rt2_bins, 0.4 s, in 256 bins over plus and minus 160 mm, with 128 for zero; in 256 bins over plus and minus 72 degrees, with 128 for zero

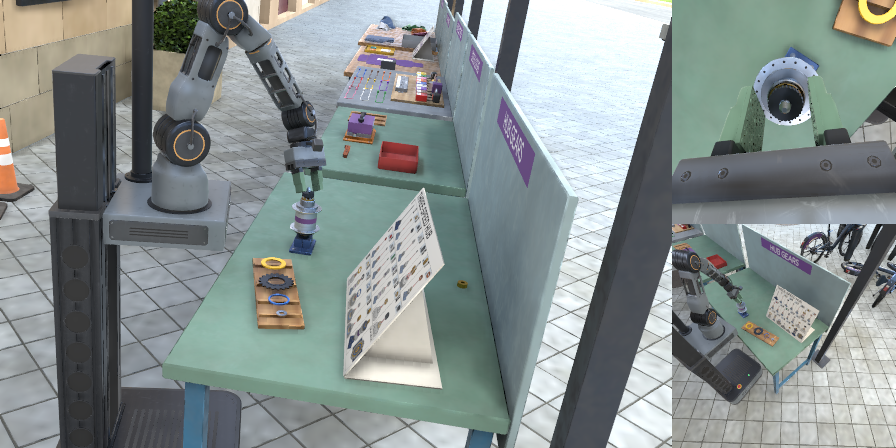R 385 55 1025, 21 -41 -89, -88 -48 1, 41. Base. Camera 227 -1645 1617, 13 92 -37, 99 -10 11

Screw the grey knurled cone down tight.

0 127 128 128 153 141 129 143 128 128 128
